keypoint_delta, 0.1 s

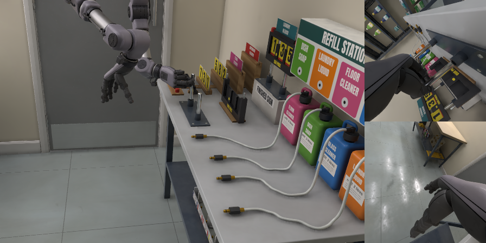R -194 528 1201, 16 97 -18, -84 23 49, 96, tips 15 -12 123, 26 105 124, 5 106 125, -16 106 122, -40 102 103. L 76 567 1538, 98 2 20, -20 -11 97, 10, tips 15 -33 125, 21 -59 126, 5 -57 125, -12 -43 56, -28 -40 51. Base. Camera 1453, 3 45 89, 100 -6 0

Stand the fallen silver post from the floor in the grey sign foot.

R500500500 L500503500502501490498499509t505469487i499516494m500514493r500500500l500500500 B500500500
